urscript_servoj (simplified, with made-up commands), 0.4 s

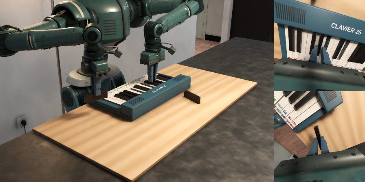R joints 76 86 -70 127 -87 96 -30, 327 -356 119, -2 0 -100, 95 -33 -1, 11. L joints 100 8 -102 105 -83 77 -85, 345 -43 78, 0 -1 -100, -1 -100 1, 14. Torso joints 436. Base. Camera 1120 -1115 587, -57 72 -40, 78 62 -1
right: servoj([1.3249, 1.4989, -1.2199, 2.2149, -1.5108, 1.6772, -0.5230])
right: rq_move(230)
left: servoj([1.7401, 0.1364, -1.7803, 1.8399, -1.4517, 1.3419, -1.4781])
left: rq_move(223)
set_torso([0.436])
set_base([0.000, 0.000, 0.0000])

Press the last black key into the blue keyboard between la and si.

right: servoj([1.4023, 1.1241, -1.2854, 2.2684, -1.5107, 1.7266, 0.5767])
right: rq_move(255)
left: servoj([1.7458, 0.1621, -1.7541, 1.6702, -1.4040, 1.4042, -1.7771])
left: rq_move(186)
